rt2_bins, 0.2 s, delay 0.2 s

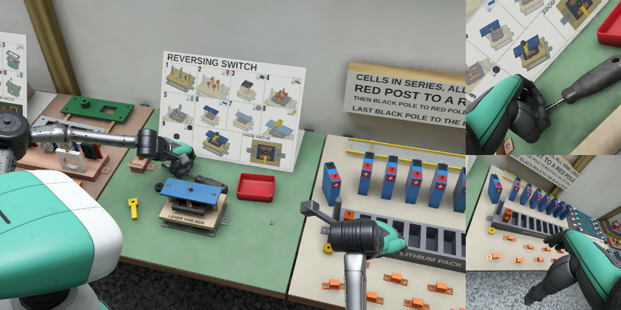R 534 -309 1069, 0 0 -100, 100 0 0, 96, tips 15 -12 123, 21 106 124, 4 106 125, -13 107 122, -28 104 102. L 591 311 854, 0 -1 -100, -98 -20 0, 0, tips 18 -40 101, 18 -58 110, 7 -44 67, -10 -42 59, -22 -41 54. Base. Camera -41 -550 1926, 50 52 -69, 68 -73 -5

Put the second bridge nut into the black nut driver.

0 128 128 128 128 128 128 0 128 128 128 128 128 128 128 128 128 128 128 128 128 128 128 128 128 128 128 128 128 255 128 128 128 128 128 128 128 128 128 128 128 128 128 128 128 128 128 128
